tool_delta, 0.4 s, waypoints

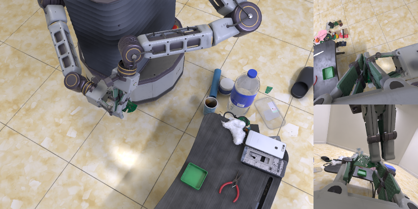R -144 1000 572, 86 -2 -51, -51 -2 -86, 51. L -151 953 550, -24 89 -39, -85 0 52, 3. Camera 1500, -1 86 50, 100 2 0

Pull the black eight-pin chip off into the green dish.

R491499498500498501490 L503493493500500500497
